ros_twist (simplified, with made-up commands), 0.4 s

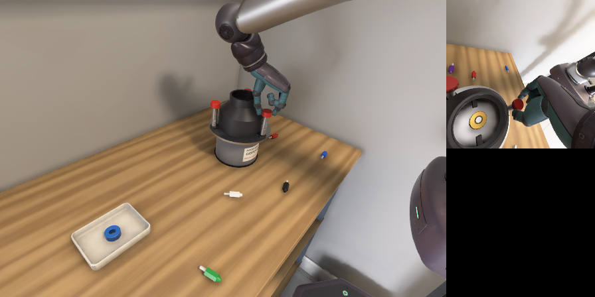R 523 -23 195, 0 -2 -100, -80 -60 1, 14, tips 15 27 125, 15 66 126, 6 44 74, -10 40 66, -22 39 59. Base. Camera 311 544 483, 42 -70 -58, -82 -56 8

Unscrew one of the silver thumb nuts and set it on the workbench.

twist: {linear: {x: -0.002, y: 0.000, z: 0.001}, angular: {x: 0.00, y: 0.00, z: 0.54}}
gripper: {position: 0.000}
thumb: {thumb_x: 0.003, thumb_y: 0.031, thumb_z: -0.009}
index: {index_x: 0.006, index_y: -0.032, index_z: -0.010}
middle: {middle_x: 0.000, middle_y: 0.000, middle_z: -0.007}
ring: {ring_x: 0.000, ring_y: 0.000, ring_z: -0.005}
little: {little_x: 0.002, little_y: 0.003, little_z: -0.005}
cmd_vel: {linear: {x: 0.000, y: 0.000}, angular: {z: 0.000}}
